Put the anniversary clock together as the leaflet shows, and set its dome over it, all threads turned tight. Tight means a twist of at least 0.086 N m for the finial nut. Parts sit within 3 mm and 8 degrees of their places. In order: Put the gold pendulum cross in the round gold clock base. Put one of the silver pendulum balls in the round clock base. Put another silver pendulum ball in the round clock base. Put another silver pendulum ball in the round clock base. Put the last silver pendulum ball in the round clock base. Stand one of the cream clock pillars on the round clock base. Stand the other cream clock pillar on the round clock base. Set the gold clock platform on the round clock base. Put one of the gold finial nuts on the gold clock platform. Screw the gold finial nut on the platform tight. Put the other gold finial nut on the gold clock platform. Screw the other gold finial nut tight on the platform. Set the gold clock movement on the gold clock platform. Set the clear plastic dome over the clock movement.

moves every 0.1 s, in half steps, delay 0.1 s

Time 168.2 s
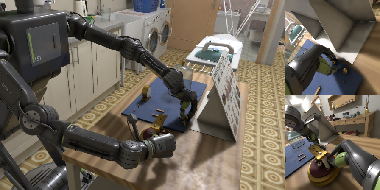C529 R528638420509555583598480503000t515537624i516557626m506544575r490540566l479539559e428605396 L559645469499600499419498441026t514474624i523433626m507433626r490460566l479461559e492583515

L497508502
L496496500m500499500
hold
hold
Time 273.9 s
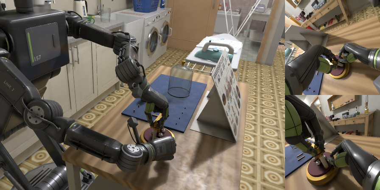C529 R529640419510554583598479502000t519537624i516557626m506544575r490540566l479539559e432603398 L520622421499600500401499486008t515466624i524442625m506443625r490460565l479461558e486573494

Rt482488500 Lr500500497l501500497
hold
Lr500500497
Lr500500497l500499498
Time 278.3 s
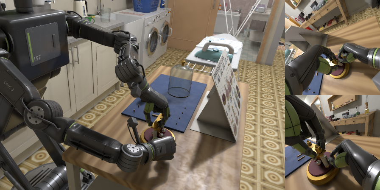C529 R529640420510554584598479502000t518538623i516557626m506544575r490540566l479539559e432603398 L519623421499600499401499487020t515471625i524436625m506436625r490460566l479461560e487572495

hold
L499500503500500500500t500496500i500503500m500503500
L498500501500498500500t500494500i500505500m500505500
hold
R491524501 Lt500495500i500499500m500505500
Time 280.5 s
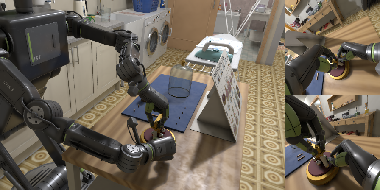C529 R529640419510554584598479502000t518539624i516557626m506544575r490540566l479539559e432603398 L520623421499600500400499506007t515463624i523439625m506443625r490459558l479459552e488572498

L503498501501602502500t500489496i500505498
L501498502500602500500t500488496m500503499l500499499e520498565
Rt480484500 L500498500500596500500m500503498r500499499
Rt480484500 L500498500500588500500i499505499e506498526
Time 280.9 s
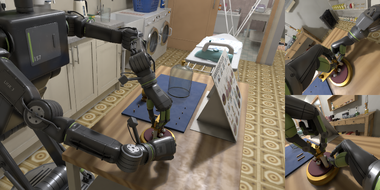C529 R529640419510554583598479502000t518538624i516557626m506544575r490540566l479539559e432603398 L520623421499600501430499572006t515462624i524439625m506443625r490458557l478458551e494572513

R492524502 L502498499498582501500t501490496r500499499
L502498499500578500500
L500498500500578500500
L500498500500580500500
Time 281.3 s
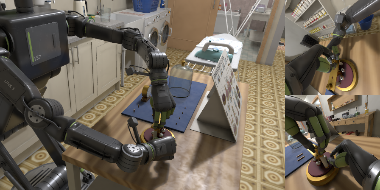C529 R529640419510554583598479502000t518537624i516557626m506544575r490540566l479539559e432602399 L521623421500600501484498599006t515462624i524439625m506443625r490458556l478458551e494573516

L500498500500574500500
L500498500502564499500
L500498500502558499500
L498496501500546500500t500492497m500502499
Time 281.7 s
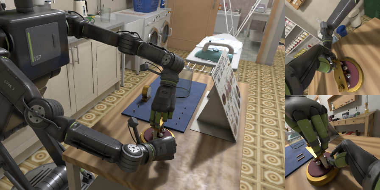C529 R529640419510554583598479502000t518537624i516557626m506544575r490540566l479539559e432602399 L521623421500600501535499594006t516462624i524439626m506443624r490458556l478458551e491575505

Rt481486500 Lt500493498i499505498m500502500r500499500
L498498501499506498500t500492497
Rt480487500 Lt500492498i499504499
R490524503 Lm500501499
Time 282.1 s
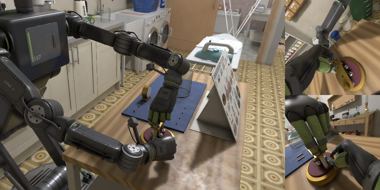C529 R529640419510554584598479502000t518537624i516557626m506544575r490540566l479539559e432602399 L521623421500600500549500587007t515463624i524439625m506443625r490457556l478458551e487572496

Rt481488500 L499498503
Lt500493498
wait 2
Rt481489500 L499498503500498500500t500494499i499504499
L499498503502494499500t500498500i500501500m500501500
L499498503502474499500t500501500i500499500m500499500
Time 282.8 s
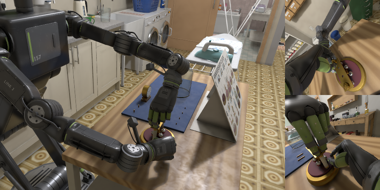C529 R529640419510554583598479502000t518537624i516557626m506544575r490540566l479539559e432602398 L521622421500600501549499587007t515463624i524439626m506443625r490457556l478458551e487573496

L498498501500454500500t500503500i500497500m500497500
L499500503498444501500t500505500i500495500m500495500e525508569
L499500503498434501500t500504500
Rt481489500 L498498501498426501500t500504500i500499500m500497500r500501501l500501501
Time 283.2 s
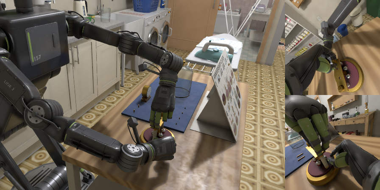C529 R529640419510554583598479502000t518537624i516557626m506544575r490540566l479539559e432602398 L521622421500600502521498598013t515466625i524436626m506440625r490457556l478458551e492575508

L497498499497422499500i500501500m500498500r500500503l500500503
L497498499498422501500r500502505l501502505e505498520
Rt481489500 L497498499498422501500t500501500i499501500r500501503l500501503e499510503
Rt481490500 L499498498498418501500r500503504l501503504
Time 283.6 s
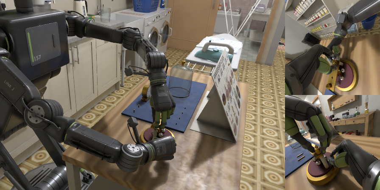C529 R529640420510554583598479502000t518537624i516557626m506544575r490540566l479539559e432603398 L521622421500600501466499594019t515469625i524435626m506437625r490458559l478459554e494573517

L499500498500410500500r500502504
L497500499500404500500l501501503
L497498499499398498500
L500498500499398498500r500500502e473492419
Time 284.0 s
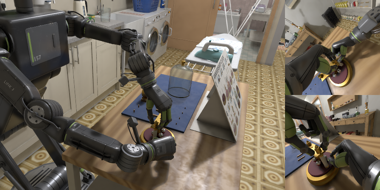C529 R529640420510554583598479502000t518538624i516557626m506544575r490540566l479539559e432603398 L520623421499600501415499553019t515470625i523435626m506436625r490461564l479462558e493574511

L500498500500406500500l500500501
L498498501500430500500r500499501
L497500502500466500500
hold
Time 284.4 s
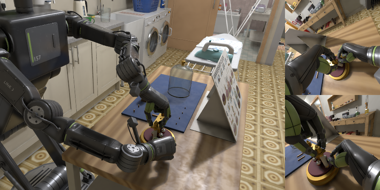C529 R529640420510554584598479502000t518538624i516557626m506544575r490540566l479539559e432603398 L520622421499600499401499490019t515470625i523435626m506436625r490460566l479461559e487573495

hold
L501498502501500502500
Rt480488501
L500498500500500500500
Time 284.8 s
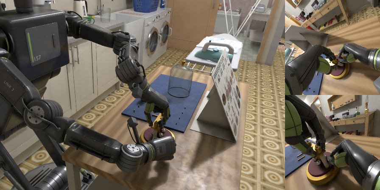C529 R529640420510554583598479502000t518538624i516557626m506544575r490540566l479539559e432603398 L520622421499600500401499486019t515470625i523435626m506436625r490460566l479461559e486573494

hold
L499500503
hold
Rt480487499 L501502502
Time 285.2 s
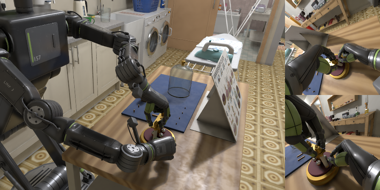C529 R529640419510554584598479502000t518539625i516557626m506544575r490540566l479539559e432603398 L520622421499600500401499486019t515470625i523435626m506436625r490460566l479461559e486573494

Rt480486499
hold
hold
Rt481486500 L498498501500498500500t500495500i500506500m500504501
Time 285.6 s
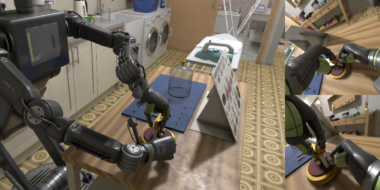C529 R529640420510554584598479502000t518538624i516557626m506544575r490540566l479539559e432603398 L520623421499600500401499486019t515470625i523435626m506436625r490460566l479461559e486573494

Lt500494500m500505501
Li500507500m500505500
L501498502500502500500t500495499i500500499m500506499
Lt500498499i500503499m500502499
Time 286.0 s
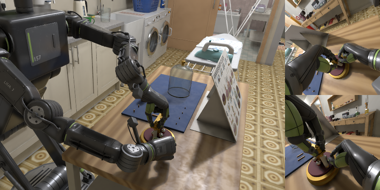C529 R529640420510554584598479502000t518538624i516557626m506544575r490540566l479539559e432603398 L520623421499600500401499485010t515466625i524441626m506441626r490460566l479461559e486573494

Lt500494498i500504498m500503498
Lt501490497i499507498m500504498r500500497l501499498
Lt501491497
Rt481487501 L501498502500504500500t501491497i499505499r500500497l501499497
L501498502500532500500t501491497r500500497l501500497
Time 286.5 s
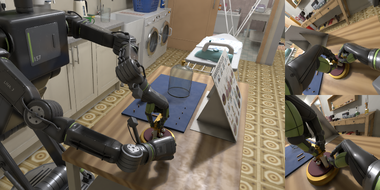C529 R529640420510554584598479502000t518538624i516557626m506544575r490540566l479539559e432603398 L520623421499600500401499486008t515465624i524442625m507442625r490460563l479460558e486573494

L501498502500562500500r500500497
L501498502500586500500t501490497r500500497l500500498e532496574
L501500502501600502500r500500497l500500498
L500500500501602502500t501489497l500500498
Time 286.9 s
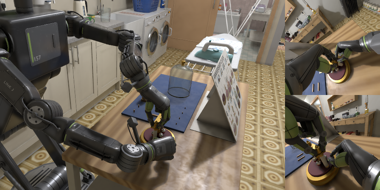C529 R529640419510554583598479502000t518538624i516557626m506544575r490540566l479539559e432603398 L520623421499600501407499536008t515465624i524442626m507442625r490460560l479460555e491573505

L500500500500598500500t501488496i499506498m499504498r500499497l500499498e514498555
L498500501500590500500l500499498
Rt481486500 L500500500500582500500
L500500500500578500500r499499499l500499499
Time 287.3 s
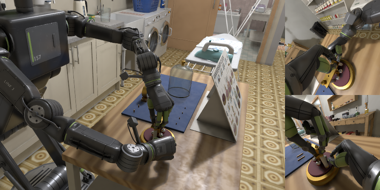C529 R529640419510554583598479502000t518538624i516557626m506544575r490540566l479539559e432602398 L520623421500600501453499588007t515464624i524443626m506443625r491459557l479459552e494573516

L500498500500578500500
L500498500501580502500
L500500500501580502500r500498499
Rt482486501 L500500500500570500500
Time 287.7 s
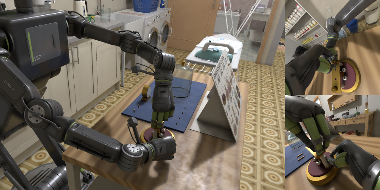C529 R529640420510554583598479502000t518538624i516557626m506544575r490540566l479539559e432602398 L520623421499600501509499600007t515464624i524442626m506443625r490458556l478459551e493576512

L500498500501562497500
L498498501501548497500
L497498502500526500500
hold
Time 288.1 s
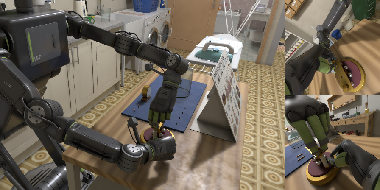C529 R529640419510554583598479502000t518538624i516557626m506544575r490540566l479539559e432602398 L521623421500600500548500588007t516464624i524442626m506443625r490457556l478459551e488574498

hold
Li498508497m501502499
hold
hold
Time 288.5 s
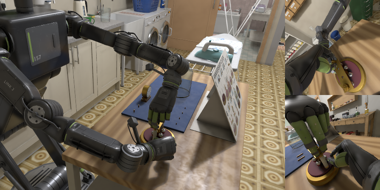C529 R529640419510554583598479502000t518537625i516557626m506544575r490540566l479539559e432602398 L520623421500600501549500587007t516464624i524442626m506443625r490457556l478459551e487573496

Rt482487500 L498498504
hold
hold
Rt481488500
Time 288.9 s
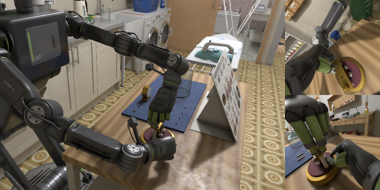C529 R529640419510554584598479502000t519537624i516557626m506544575r490540566l479539559e432602398 L520623421500600501549499587007t516464624i524442626m507443625r490457556l478459551e487573497

hold
L498498501t500494498i499504498m500502499
Rt481489500 Lt500499500i500501500m500501500
L498498501502486499500t500502500i500498500m500498500
L501498502502462499500t500504500i500496500m500496500
L499498503499442498500t500504500i500495500m500495500e529512576
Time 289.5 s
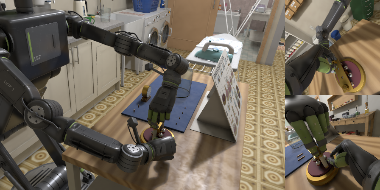C529 R529640419510554584598479502000t519537624i516557626m506544575r490540566l479539559e432602398 L520623421500600501545499589009t515466624i524441626m507442625r490457556l478459551e488574499

L499498503497430499500m500496500
Rt480490500 L498500501498424501500i500497500m500497500r500501502l500501502
L497500499498422501500r500502504
L497498499497422499500r500501503l500502505
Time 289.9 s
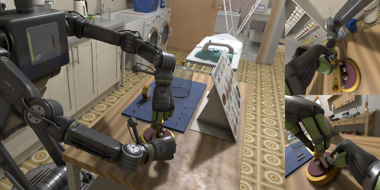C529 R529640420510554583598479502000t518537624i516557626m506544575r490540566l479539559e432602398 L520623421500600502497498600018t515470624i524436626m507437625r490457556l478459551e493575513

L497498499497422499500
L499498498498418501500r500500502l501501504
L499498498498410501500i500501500
L499498498498406501500r500500502
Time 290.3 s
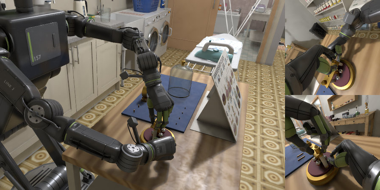C529 R529640420510554583598479502000t519538624i516557626m506544575r490540566l479539559e432602399 L520623421499600501442499581019t515470624i524435626m507436625r490458560l478461556e494572516

L500498500498398501500r500500502l500500502
L500498500500396500500e473496423
L498500501500406500500r500500502l500500502
L498498501500424500500r500500502
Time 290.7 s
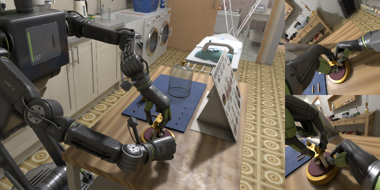C529 R529640420510554583598479502000t518538624i516557626m506544575r490540566l479539559e432603399 L520623421499600500402499521019t515470624i524436626m507436625r490458562l478461559e491572504

L498498501500456500500
L499500503r500500502
Rt479489500 Lr500501501
Lr500501501
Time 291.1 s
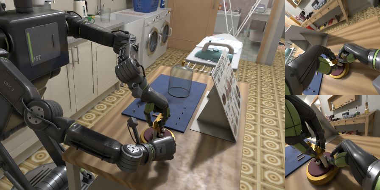C529 R529640420510554584598479502000t519538624i516557626m506544575r490540566l479539559e432603398 L520622421499600499401499485019t515470624i524436626m507436625r490458564l478461560e486572494

Lr500501501
hold
L501500502
L503500501
Rt480488500
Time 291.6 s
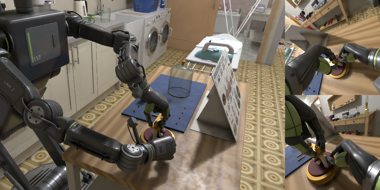C529 R529640420510554584598479502000t518539624i516557626m506544575r490540566l479539559e432603398 L520623421499600500401499486019t515470624i524436626m507436625r490460566l478461560e486572494

hold
hold
Rt479487500 L498500501500498500500t500495500i500506500m500504500
hold
Lt500495500i500506500m500504500
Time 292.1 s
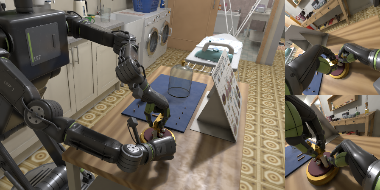C529 R529640420510554584598479502000t518538624i516557626m506544575r490540566l479539559e432603398 L520623421499600500401499485015t515468624i524438626m507438625r490460566l478461560e486572494

L501498502500502500500t500495500i499501499m500505500
Rt480487499 Lt500501500
Lt500498499i499503499m499500500
Lt500494498i500505499m499501499r500500499l501500499
